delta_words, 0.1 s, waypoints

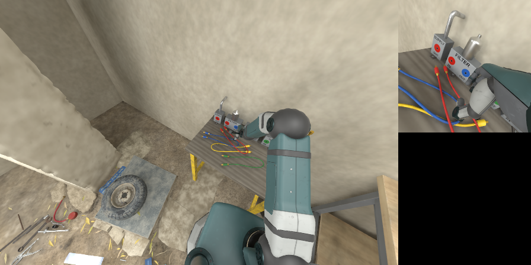R 262 771 572, -19 98 11, 39 -3 92, 24, tips 17 20 106, 16 74 108, 6 43 75. Base. Camera 856, 0 79 61, 100 0 0

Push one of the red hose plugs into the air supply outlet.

R left 10 up 3 away 8 cw 5 tipleft 5 close 1t500500500i500500500m500500500 B500500500
